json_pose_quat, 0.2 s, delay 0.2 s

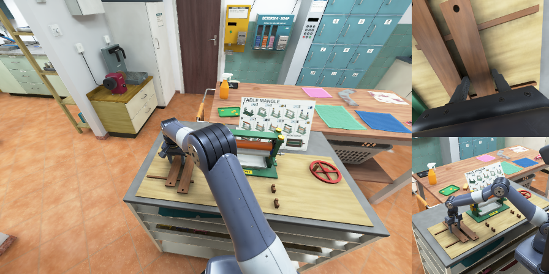R 526 384 35, 1 0 -100, -2 100 0, 54. Base. Camera 25 166 662, 75 10 -66, 14 -99 0
{"arm": {"position": [0.526, 0.384, 0.035], "rotation": [0.004, -0.011, 1.000, 0.001], "gripper": 0.054}, "base": [0.000, 0.000, 0.000]}

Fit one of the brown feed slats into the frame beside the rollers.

{"arm": {"position": [0.525, 0.383, 0.040], "rotation": [0.004, -0.016, 1.000, 0.000], "gripper": 0.040}}
